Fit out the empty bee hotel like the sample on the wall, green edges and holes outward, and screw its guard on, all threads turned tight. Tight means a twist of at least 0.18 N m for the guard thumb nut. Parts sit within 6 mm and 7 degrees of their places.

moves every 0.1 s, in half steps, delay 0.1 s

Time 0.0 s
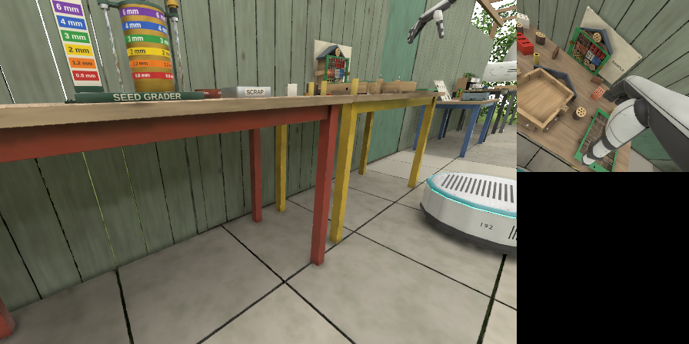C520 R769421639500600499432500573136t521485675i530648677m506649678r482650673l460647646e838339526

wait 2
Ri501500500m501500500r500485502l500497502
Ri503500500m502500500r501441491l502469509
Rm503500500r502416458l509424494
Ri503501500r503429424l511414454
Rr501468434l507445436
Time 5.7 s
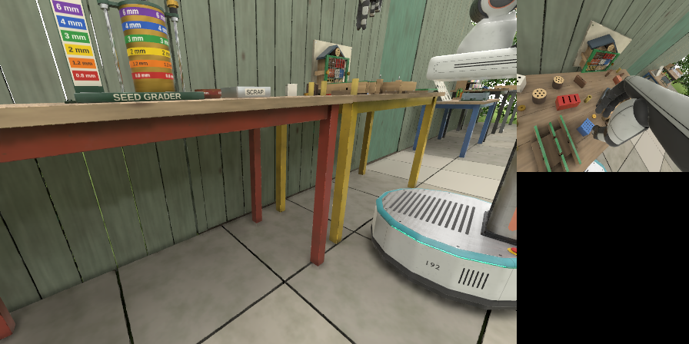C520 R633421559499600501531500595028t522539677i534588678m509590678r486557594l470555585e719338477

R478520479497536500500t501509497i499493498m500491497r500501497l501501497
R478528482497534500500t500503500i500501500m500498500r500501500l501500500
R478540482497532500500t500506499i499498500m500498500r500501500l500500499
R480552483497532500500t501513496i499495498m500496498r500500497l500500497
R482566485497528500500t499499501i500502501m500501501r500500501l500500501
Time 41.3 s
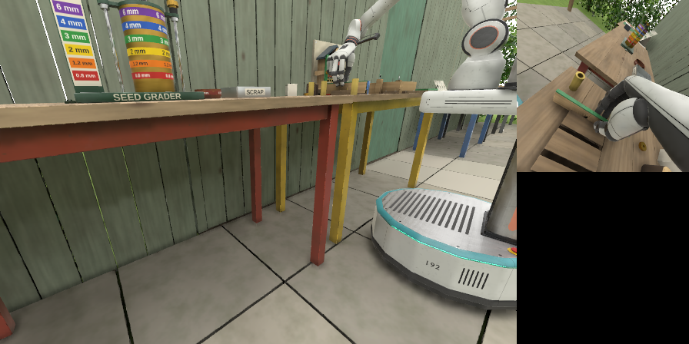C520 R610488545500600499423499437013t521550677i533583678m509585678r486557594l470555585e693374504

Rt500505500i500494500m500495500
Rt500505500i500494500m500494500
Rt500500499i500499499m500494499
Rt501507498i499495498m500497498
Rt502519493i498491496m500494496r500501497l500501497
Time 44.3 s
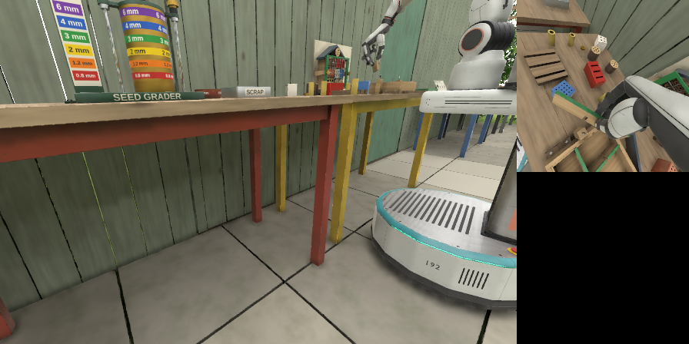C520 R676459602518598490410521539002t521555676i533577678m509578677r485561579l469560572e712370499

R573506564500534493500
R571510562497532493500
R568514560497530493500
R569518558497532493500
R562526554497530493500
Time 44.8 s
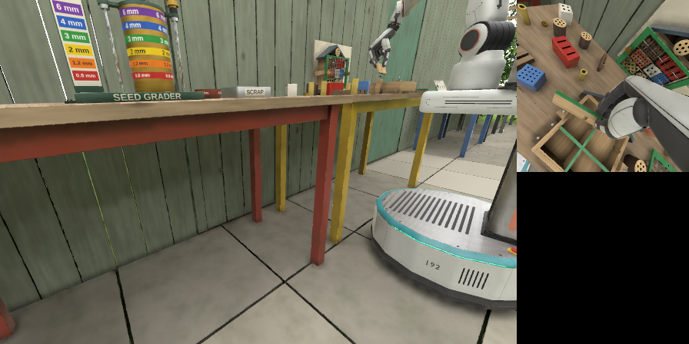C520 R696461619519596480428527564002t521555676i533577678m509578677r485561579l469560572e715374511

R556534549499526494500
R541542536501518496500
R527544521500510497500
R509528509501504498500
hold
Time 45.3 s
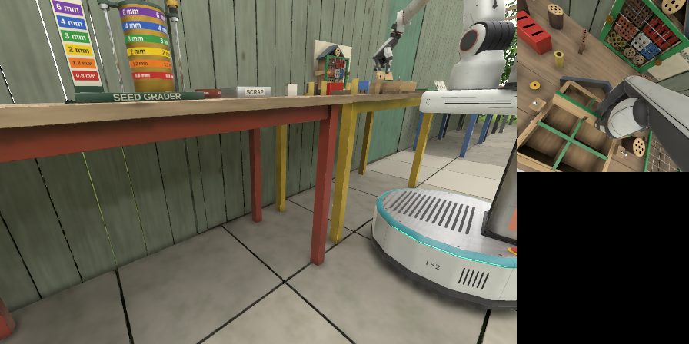C520 R707471628517595474442531575002t521555676i533577678m509578677r485561579l469560572e717379521

hold
hold
R500500497
hold
R498504499
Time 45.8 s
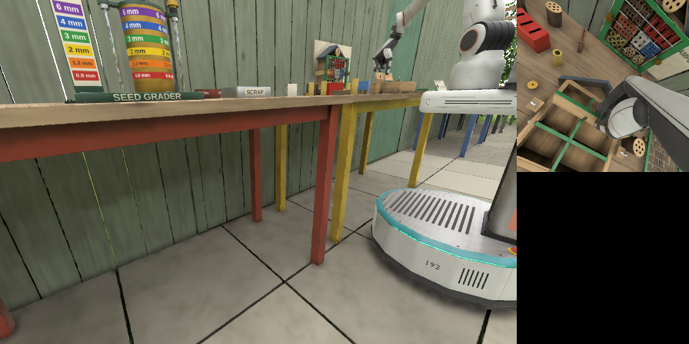C520 R707471628518595475442530575002t521555676i533577678m509578677r485561579l469560572e717379521

R497510500500502500500
R496516499498504499500
R496512499
R498506499
R499502502
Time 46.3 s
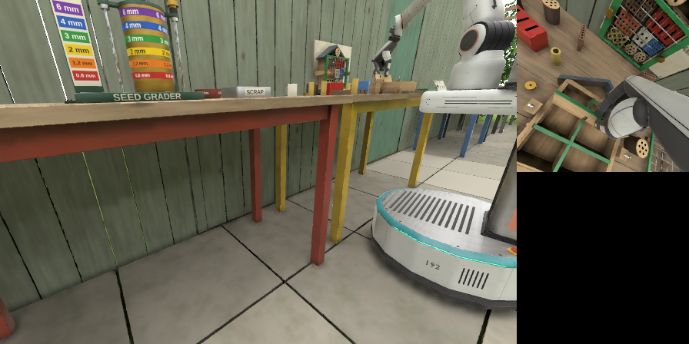C520 R706474629518595474443531576002t521555676i533577678m509578677r485561579l469560572e717379523

hold
R497500500
R500500497507500505500
R505498489517500514500
R513494482523500519500
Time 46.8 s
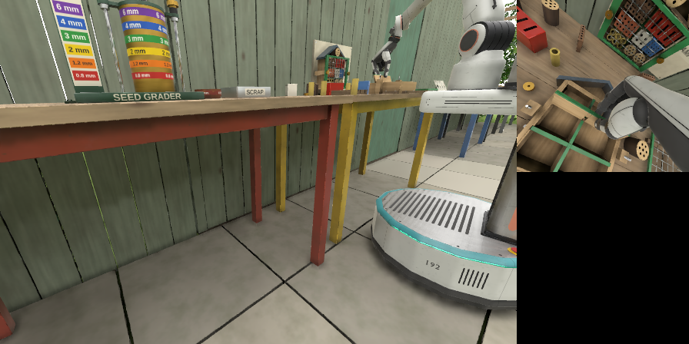C520 R706475629515596477442528577002t521555676i533577678m509578677r485561579l469560572e717379522

R514496480525500520500
R513500482523500519500
R512502484520500514500
R508502489513500509500
R505504493507500505500
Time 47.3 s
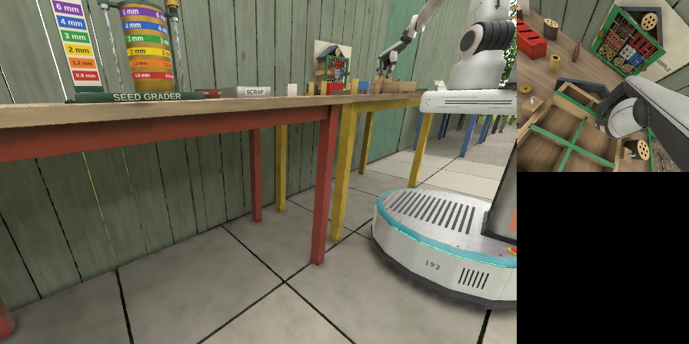C520 R708475626500600498440502580002t521555676i533578678m509578677r485561579l469560572e720373510

hold
hold
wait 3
R500498497
R498498496
hold
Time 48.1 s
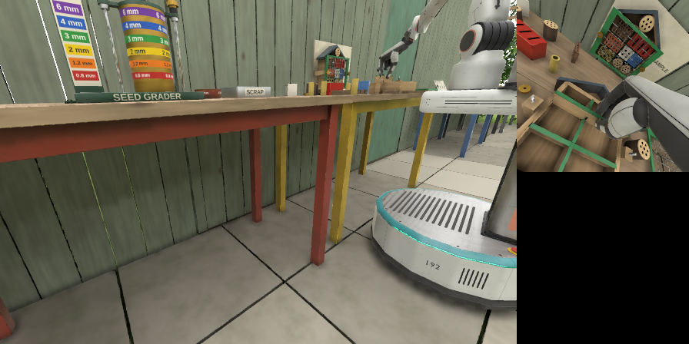C520 R708476626499600499440500580002t521555676i533578678m509578677r485561579l469560572e720373508

hold
R501508498496500499500
R502518501493502500500
R502522501
R501516498497500498500
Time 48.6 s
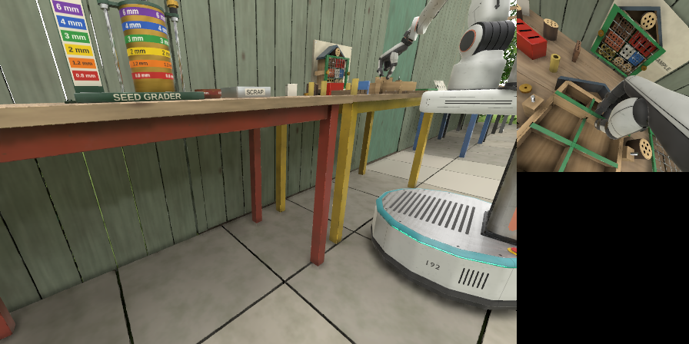C520 R708478626499600497441502581002t521555676i533577678m509578677r485561579l469560572e720374510

R500510497
R500506497500500500500
R501504496
R501504496502500501500
hold
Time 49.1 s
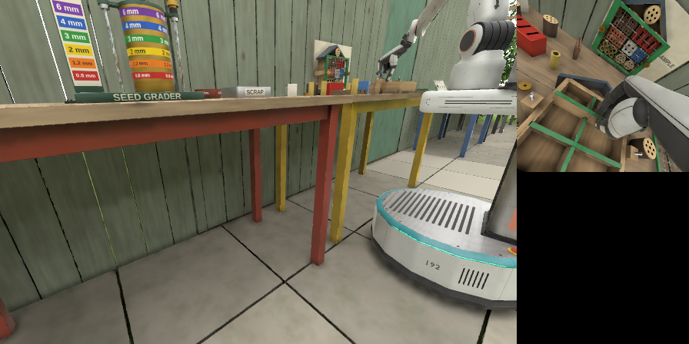C520 R709481626499600496441503581002t521555676i533577678m509578677r485561579l469560572e721374512

hold
hold
R501498496503500502500
R502492494508500503500
R502492494508500503500
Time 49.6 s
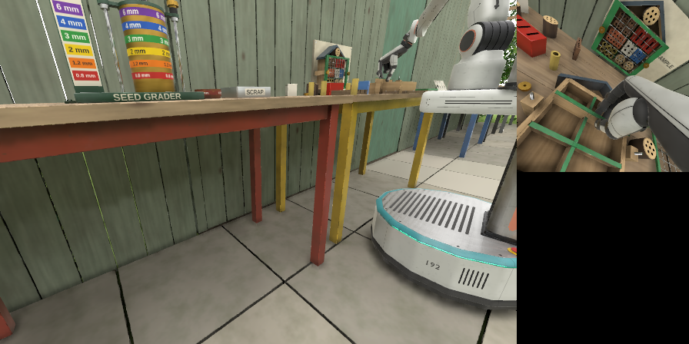C520 R709480626498600497441501581002t521555676i533577678m509578677r485561579l469560572e721374511

R502496497508502503500
R503502500
R501504498502500501500
R500504497
R498502496
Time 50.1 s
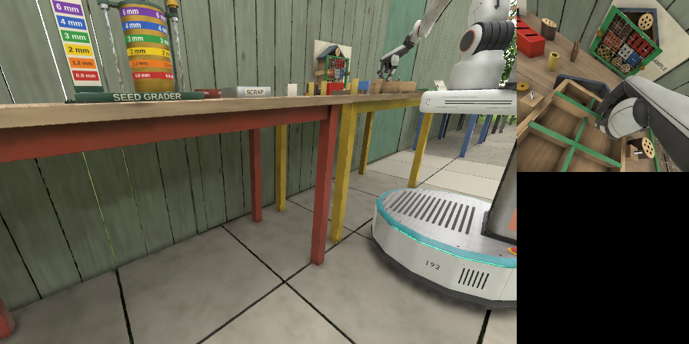C520 R709480626496600502442495581002t521555676i533577678m509578677r485561579l469560572e721373509

hold
R497498498
R498498499498500499500
R498500499497500498500
Rt505530488m499488494
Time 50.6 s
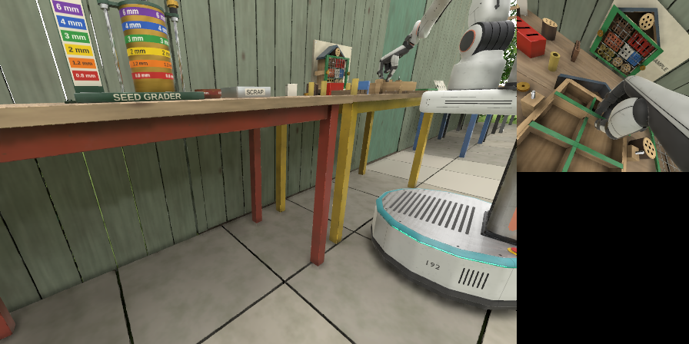C520 R709481626496600502441496581002t521555676i533577678m509578677r485561579l469560572e721373509

hold
hold
R498514499498500499500
R500528500495500497500
R500530500
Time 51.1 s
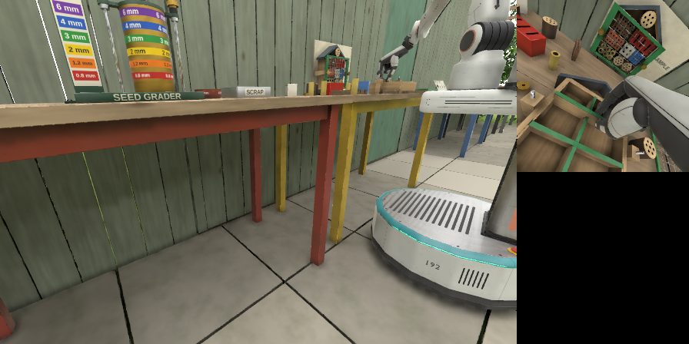C520 R709482626497600500441498581002t521555676i533577678m509578677r485561579l469560572e721374510

R498520499
R500508497
hold
hold
hold
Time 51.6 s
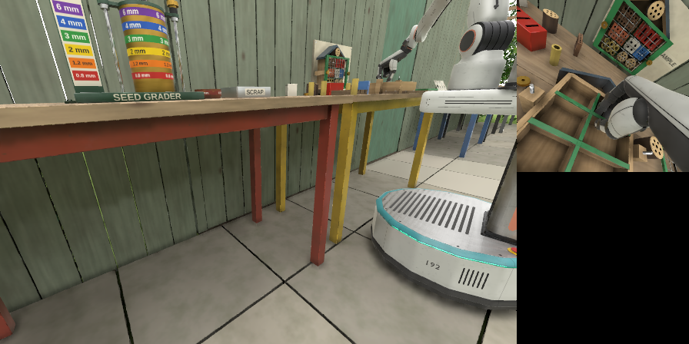C520 R709487626498600499441500581002t521555676i533577678m509578677r485561579l469560572e721375513

Rt502515495i499492497m499494497
R500498497t499500500i500499500m500499500
R500496497t500499500i500501500m500501500
R500492497t500499500i499502500m500502500
R500474497t500499499i499502499m500502499
R498452499t500498500i500502500m500502500
R493428495500502500500t501491500i500509500m500508500r500498505l501498504
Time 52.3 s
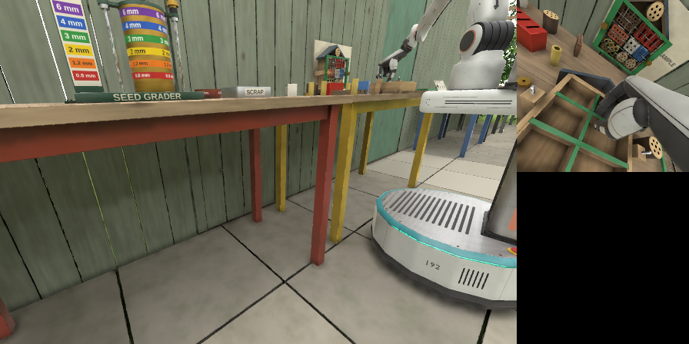C520 R709486626498600498441500581007t520552677i533580679m509581678r485561579l469560572e721374512

R484420488500506500500t501487500i501514500m500513500l500498504
R454436468500514500500t501486500i500515499m500515500r500497510l501497508
R427464448500522500500m500509500r500499506l500499505
R411484439501526498500i500505500r500500505l500500504
R411494439501526498500r500500503l501500502
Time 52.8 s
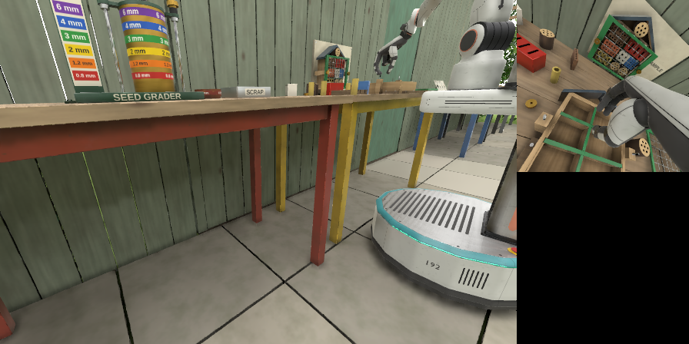C520 R699469620498600499450500587038t521537677i533596678m509597678r486558589l469556580e717370497

R419498445500522500500r500500503l501500502
R427498451499520502500r500500503l501500502
R432498454499520502500r500499502l500500502
R432498454499520502500r500499502
R434498455500520500500l501499501
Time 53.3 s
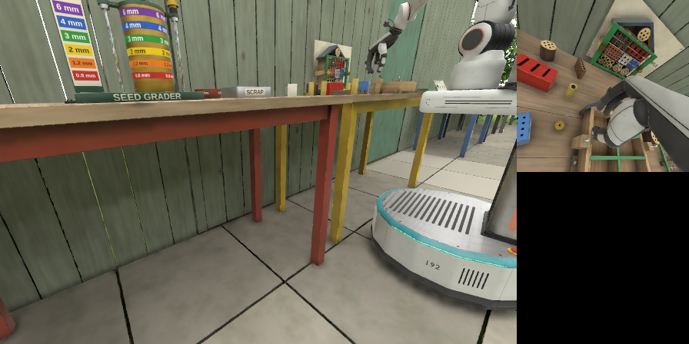C520 R678469605499600500470500595041t521535677i533598678m509597678r486558593l469557583e715368481

R430500453500522500500l501499501
R429498452499522502500
R427498451499522502500
R420498446500524500500
R411500442500526500500
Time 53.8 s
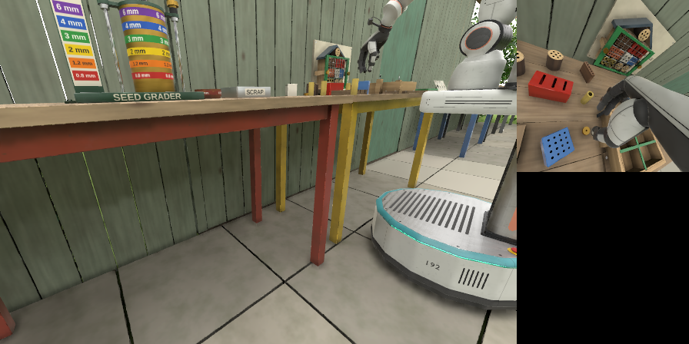C520 R659468593499600500489500599041t521535677i533598678m509597678r486557594l470556584e717368477

R406500439499528502500
R406500439497528500500
R409500438497526500500
R407500437497526500500
R407502437496528502500
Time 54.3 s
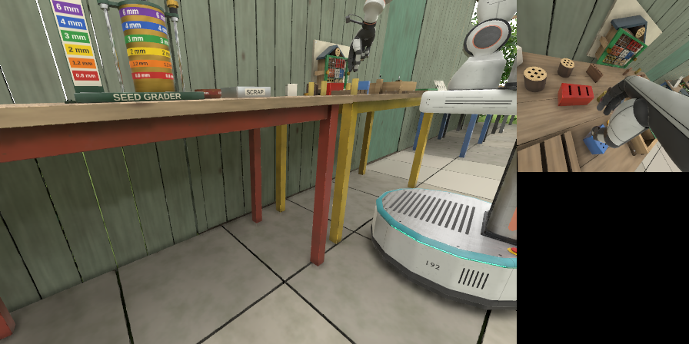C520 R635468576500600501515499599041t521535677i533598678m509597678r486557594l470556584e711368482

R409502438494528501500
R411502439494528501500
R409502438497526500500
R409504438497526500500
R411506439494528501500
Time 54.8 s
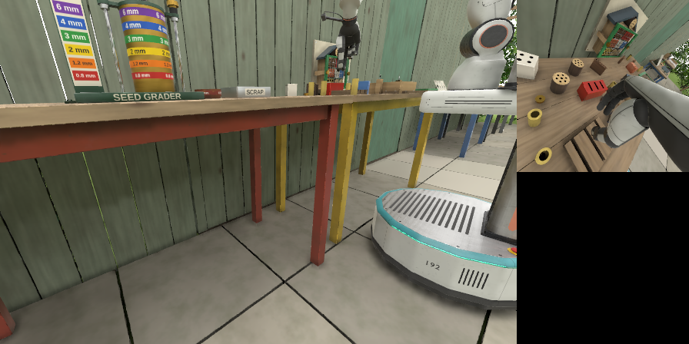C520 R610468559500600501540499591041t521535677i533598678m509597678r486557594l470556584e692372489

R416514443494526501500
R425526450496522502500
R446538462496516502500
R471544479497510500500
R490532493
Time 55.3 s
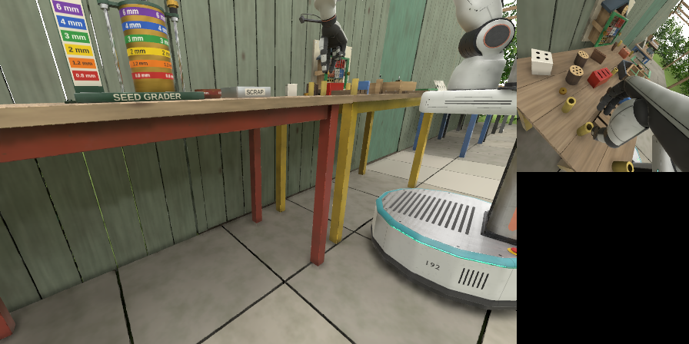C520 R588473545501600501559499580041t521535677i533598678m509597678r486557594l470556584e669382490

R498512499
hold
hold
hold
hold
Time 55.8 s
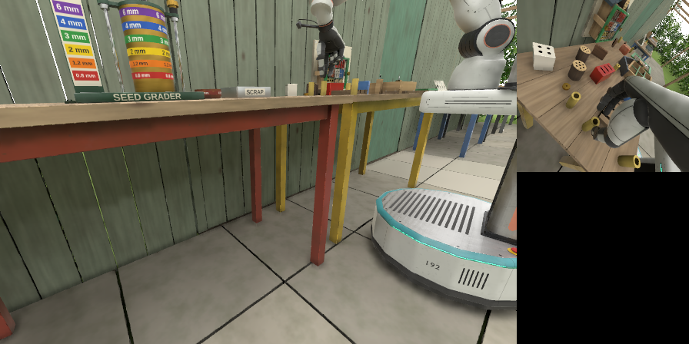C520 R587477544501600500561500579041t521535677i533598678m509597678r486557594l470556584e667384491

R504498501
R505498503
hold
hold
hold
R504514498499500502500
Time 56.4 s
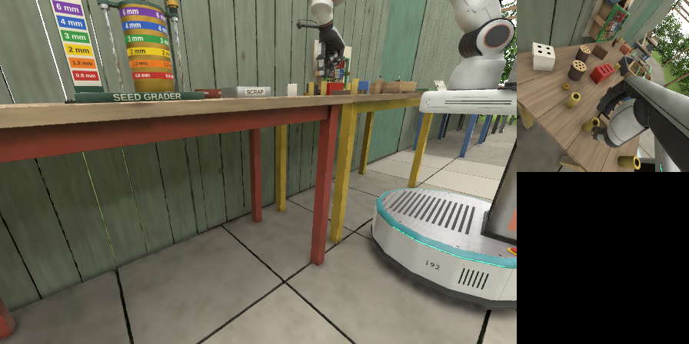C520 R587477544500600499561500579041t521535677i533598678m509597678r486557594l470556584e667384491

R504530498
R503534500
R501528498
R503516500
hold
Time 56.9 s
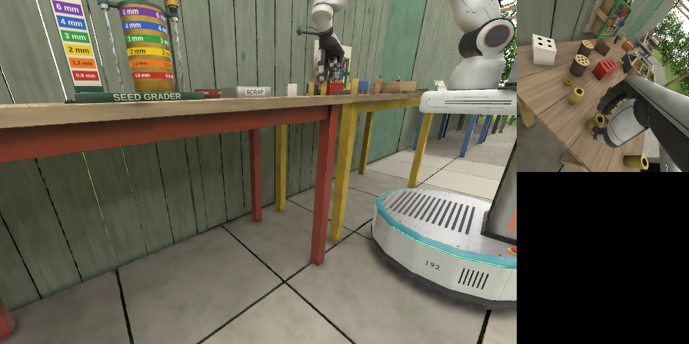C520 R587485544500600499561501579041t521535677i533598678m509597678r486557594l470556584e665385491

hold
hold
R503498500t500505500i500495500m500496500
hold
Rt500505500i500495500m500496500
Rt500504500i500495500m500496500
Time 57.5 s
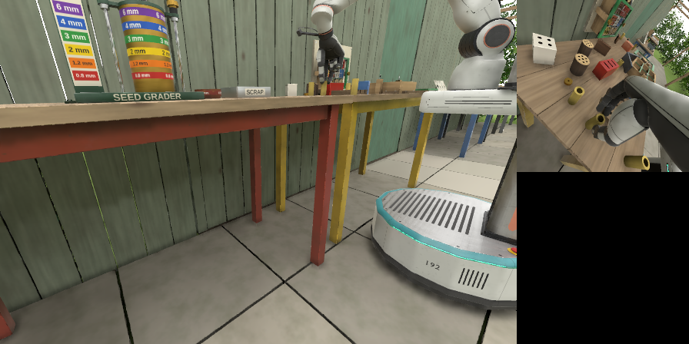C520 R587485544500600499561501579033t522540677i533594678m509594678r486557594l470556584e665385491

Rt500504500i500495500m500496500
Rt500504500i500495500m500496500
Rt500504500i500495500m500496500
Rt500504500i500495500m500496500
Rt500499500i500499500m500496500
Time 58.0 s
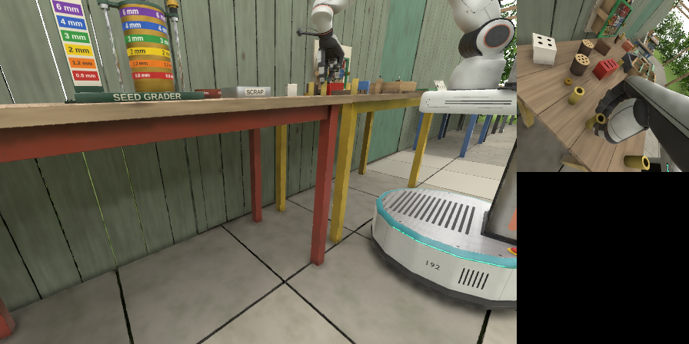C520 R587485544500600499561501579022t522544677i534587678m509588678r486557594l470556584e665385491

Ri500501499m500495500
Rt500508498i500495499m500498499r500500499
Rt501520494i499490497m500495497r500500496l501501497
Rt501521494m500495497l501501496
Rt502521494i498490497m500492497r500500496
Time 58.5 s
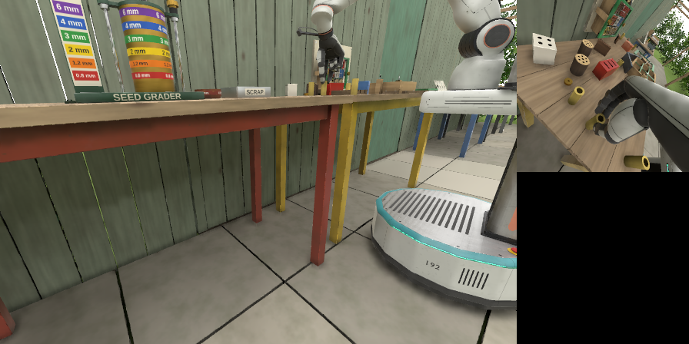C520 R587485544500600499561501579018t521546676i534585678m509586678r486557592l470556583e665385491

R504484501t503521494i498489496m499491496r500500496l501501496
R509458501500498500500r500500496
R526434508500492500500r500501496l500501497
R552426520500486500500r500501496l500501497
R577434530500478500500t504522493i497488496m500490496r500501496l500501497
